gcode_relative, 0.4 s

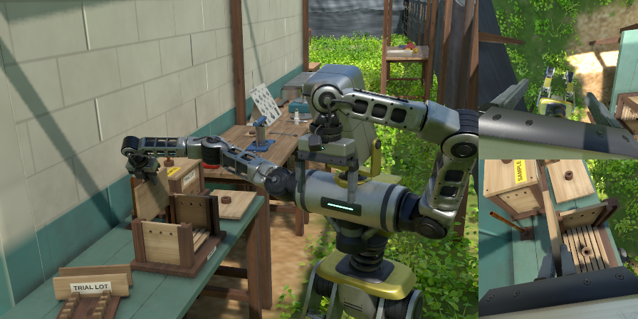R 68 -797 285, -54 -19 -82, -33 94 0, 12. L 334 72 510, 0 0 -100, 0 -100 0, 110. Base. Camera 1220 539 906, -75 -59 -30, -61 79 -5

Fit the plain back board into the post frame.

T1 G91 G1 X0.6 Y0.2 Z-66.2 A0.0 B0.0 C0.0 S0.0
